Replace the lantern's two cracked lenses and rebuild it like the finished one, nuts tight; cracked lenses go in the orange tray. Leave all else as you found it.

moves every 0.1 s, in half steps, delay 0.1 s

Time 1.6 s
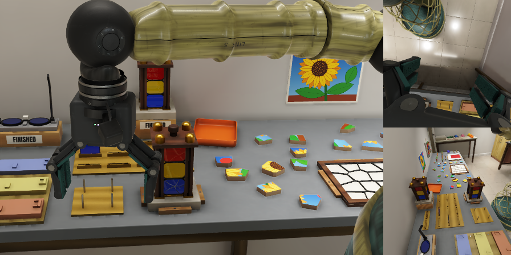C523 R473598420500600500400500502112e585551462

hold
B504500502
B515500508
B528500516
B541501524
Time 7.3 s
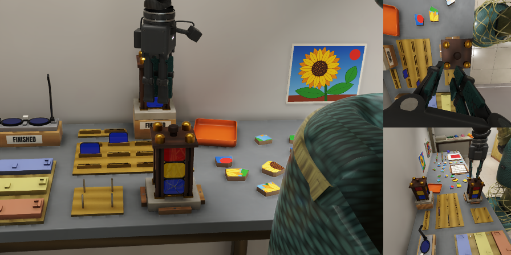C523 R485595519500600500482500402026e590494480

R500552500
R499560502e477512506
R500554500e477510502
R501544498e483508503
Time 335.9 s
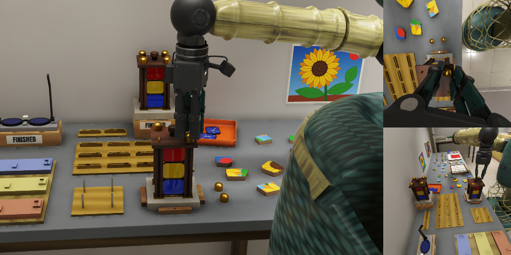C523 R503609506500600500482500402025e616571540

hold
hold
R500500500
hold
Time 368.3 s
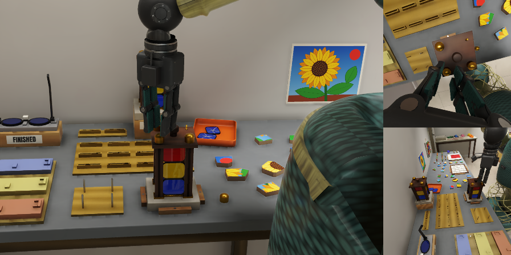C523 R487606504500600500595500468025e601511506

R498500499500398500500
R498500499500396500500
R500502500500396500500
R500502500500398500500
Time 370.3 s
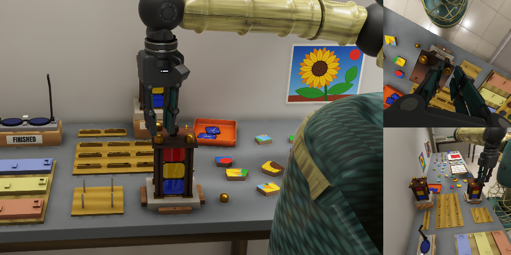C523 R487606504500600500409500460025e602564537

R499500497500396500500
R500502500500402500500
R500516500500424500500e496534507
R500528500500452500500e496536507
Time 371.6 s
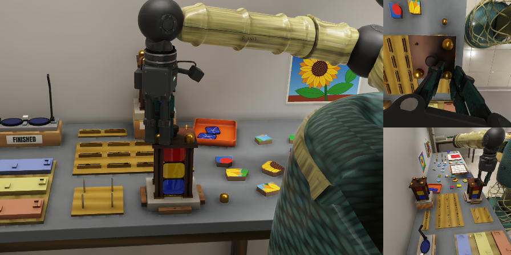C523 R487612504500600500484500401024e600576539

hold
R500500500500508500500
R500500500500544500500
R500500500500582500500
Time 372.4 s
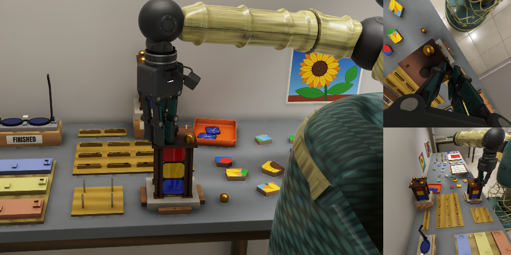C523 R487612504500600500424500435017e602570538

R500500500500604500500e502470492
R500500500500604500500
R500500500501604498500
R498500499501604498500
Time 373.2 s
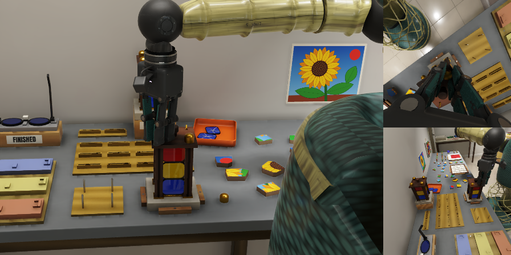C523 R487612504500600500434500575017e604554534

R500500500500604500500
R500500500500606500500
R500500500499608497500
R498500499499608497500e496454476
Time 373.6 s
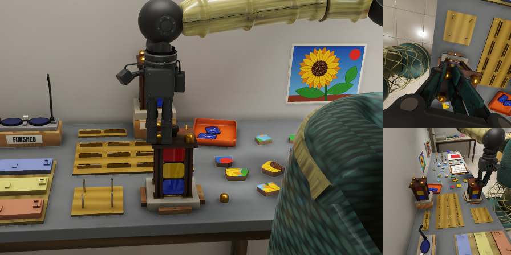C523 R487612504499600500507500600017e604544530

R498500499501610498500
R500500500500610500500
R500500500501608498500
R500500500501608498500
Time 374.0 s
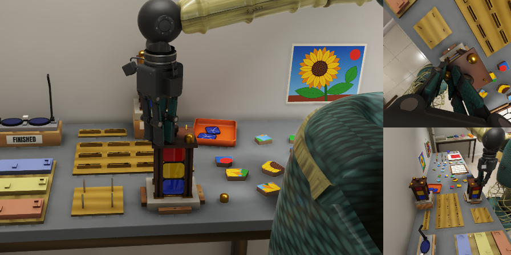C523 R487612504500600499578501563017e604533524

R500500500501608498500
R500500500501608498500e488446456
R500500500501608498500
R500498500501608498500
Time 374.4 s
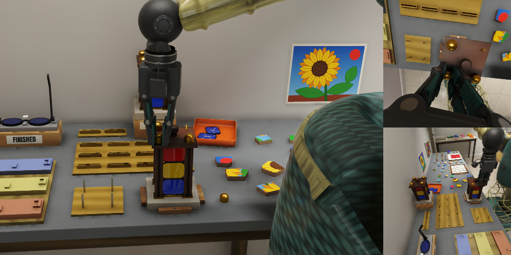C523 R487612504500600499599500486017e602521515

R500498500501610498500
R500498500501610498500
R500498500501592498500
R500498500501550498500
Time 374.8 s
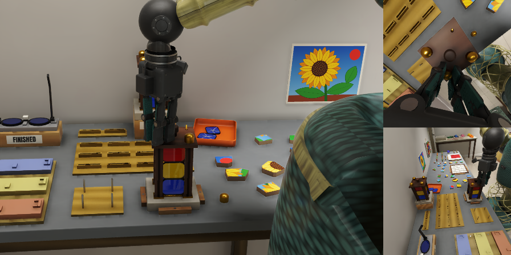C523 R487612504499600499557500418017e598509503

R500498500501514498510
R500498500501502498508
hold
hold
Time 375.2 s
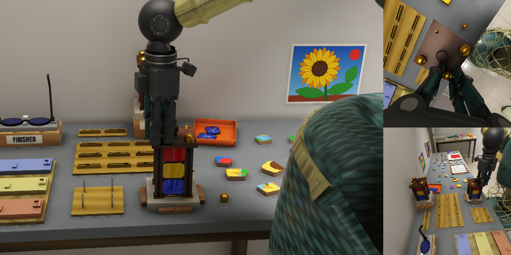C523 R487612504500600500537500407027e596505498

R500500500500498500500
hold
R500500500
hold
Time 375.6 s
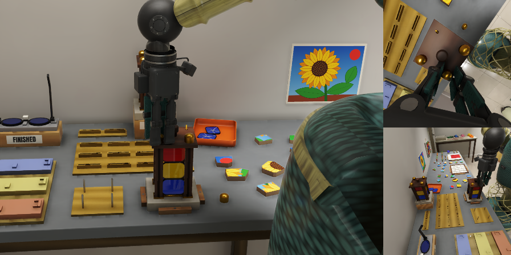C523 R487612504500600500538500408025e596505499

hold
R501480503500484500500
R501464503500464500500
R500472500500434500500
R499492497500406500500
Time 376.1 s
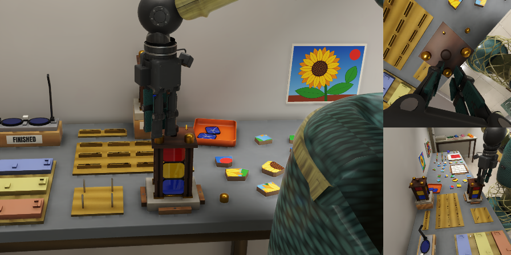C523 R487607504500600500555500416025e598506500

R498500499500394500500
R500502500500394500500
R501500498500394500500
R499500497500394500500
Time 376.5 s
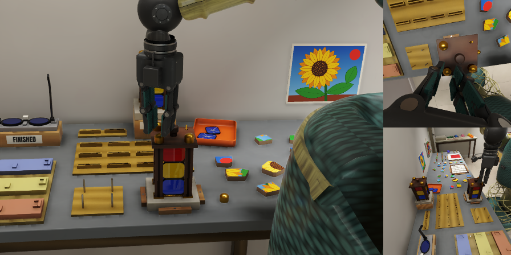C523 R487606504500600500598500480025e602517512

R498502499498394499500
R500502500498394499500e505564545
R500500500500392500500
R500500500499392502500
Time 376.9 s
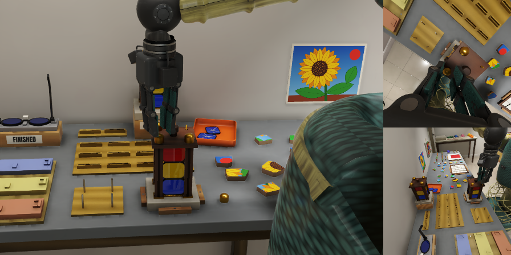C523 R487607504500600500583500556025e604530521

R499500497499394502500
R499500497500394500500
R498500499500392500500
R498500499500394500500
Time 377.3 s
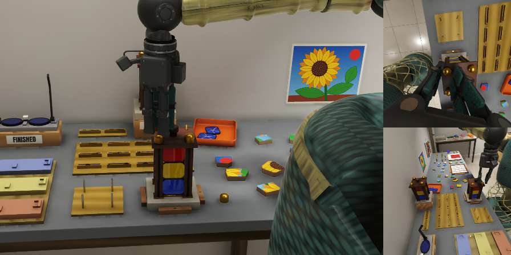C523 R487606504500600500516500599025e604541528

R500502500500394500500
R501504498500398500500e495548520
R499516497500422500500
R498528499500450500500
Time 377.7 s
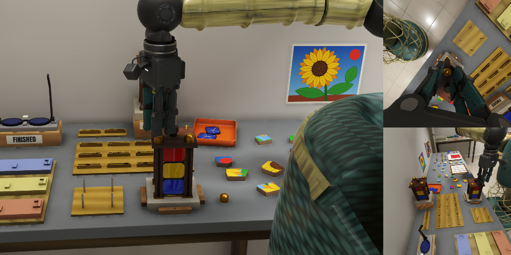C523 R487607504500600500444500583025e604551533

R500524500500474500500
R500516500
hold
hold
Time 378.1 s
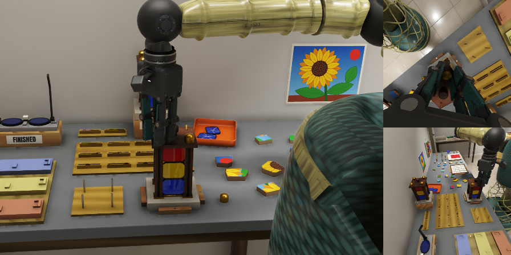C523 R487612504500600500431500572025e603557534

hold
R503498499
R503498499500500500484
hold
R500498500
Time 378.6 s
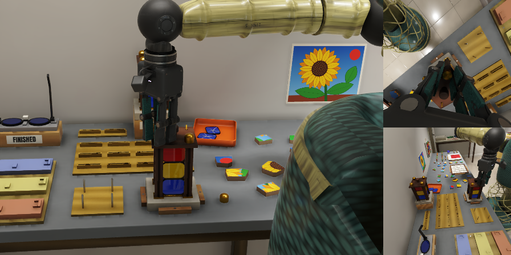C523 R487612504500600500431500572025e603556534

hold
R500498500500508500500
R500498500500542500500
R500498500500578500500e503472490
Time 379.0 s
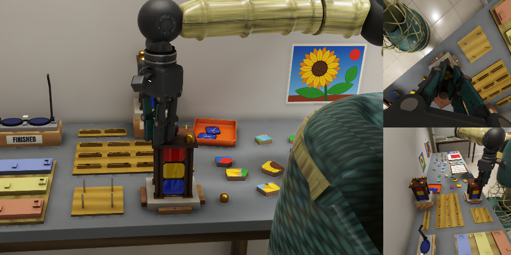C523 R487612504500600500432500574017e603556534

R500498500500594500500
R500498500501596498500
R500498500501598498500
R500498500500598500500
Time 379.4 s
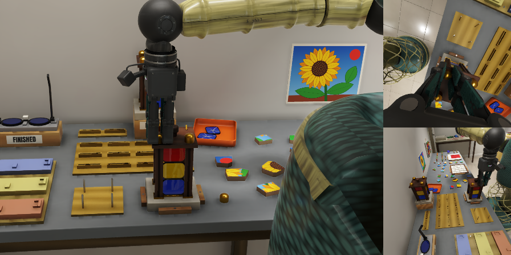C523 R487612504500600500490500600017e604549532

R500498500500598500500e501460480
R500498500501598498500
R500498500501596498500
R500498500501598498500
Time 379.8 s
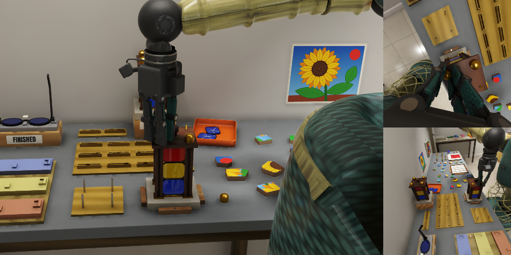C523 R487612504500600500560500580017e604539527

R500498500501598498500
R500498500501596498500e494454471
R500498500501598498500
R500498500501594498500
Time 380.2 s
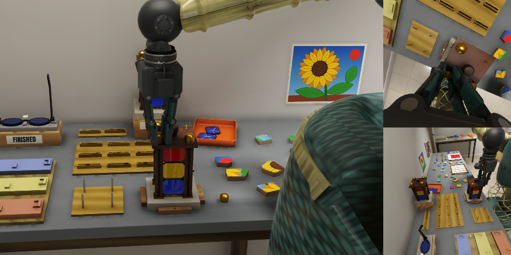C523 R487612504500600499598500519017e603529521

R500498500501584498500
R500498500501574498500
R500498500501568498500
R500498500501566498500
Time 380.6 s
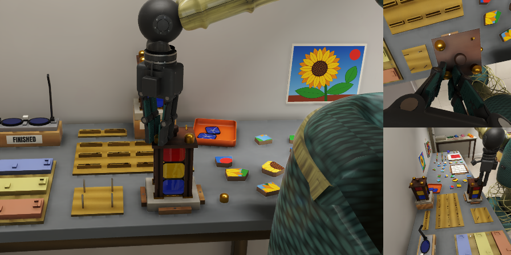C523 R487612504500600499590500457017e601519513

R500498500501566498500
R500498500502564501500
R500500500500486500500
hold
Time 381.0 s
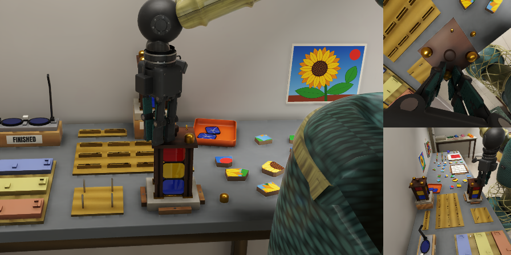C523 R487612504500600500560500420017e599511506

hold
hold
hold
hold
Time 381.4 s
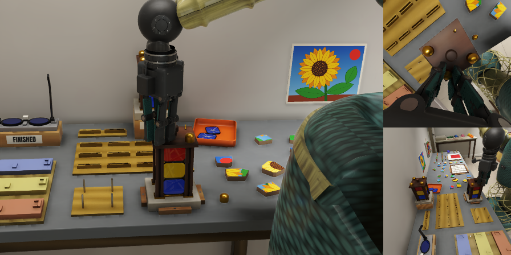C523 R487612504500600500573499431017e600514509

R497500501500512500500
R497500501500522500500
R500500500500518500500
hold
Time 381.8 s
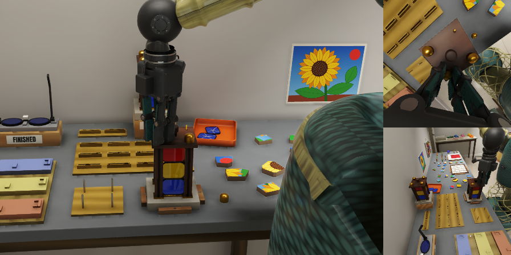C523 R487612504500600499567499426017e599513507

hold
R501500498500502500510
R501500498500502500507
hold
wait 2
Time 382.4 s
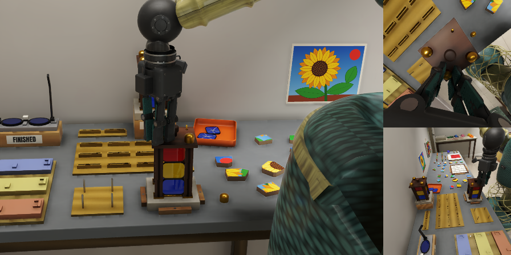C523 R487612504500600499565500424017e599513507

hold
R499496502
R500474500
R503450499500494500508
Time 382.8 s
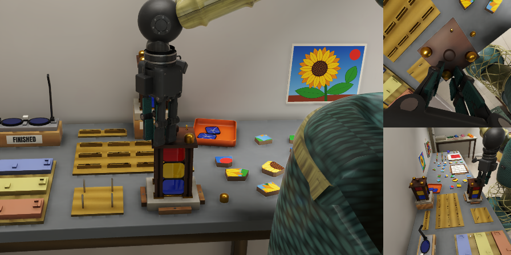C523 R487611504500600499565499424024e599512507

R517438502500472500500
R534442508500446500500
R547458512500420500500
R554476513500402500500
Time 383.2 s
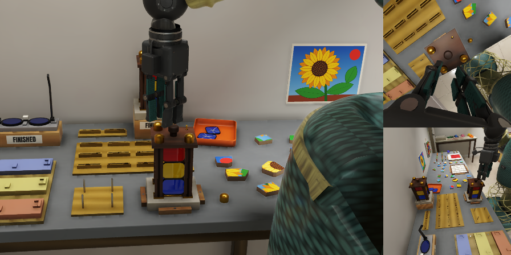C523 R491600504500600500579500439032e607511508

R556490512500396500500
R556498512498394499500e563562553
R556504512498394499500e559568552
R554512513500394500500e555568547
